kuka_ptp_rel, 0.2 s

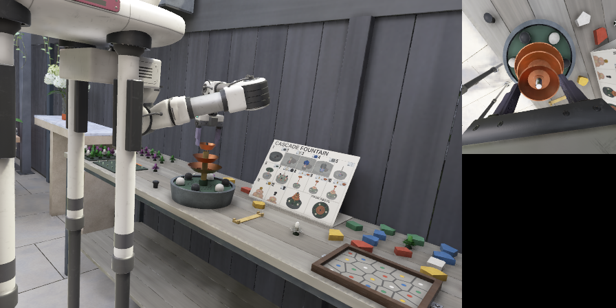R joints 50 107 -80 122 -70 89 -1, 624 95 245, 0 1 -100, 96 -27 -1, 77. Torso joints 690. Base. Camera -301 -890 446, 73 66 -17, 68 -72 11

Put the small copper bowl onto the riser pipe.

PTP_REL {A1 -0.08, A2 -0.46, A3 -0.99, A4 0.35, A5 -0.89, A6 -0.66, A7 0.14}
GRIP(71.7)
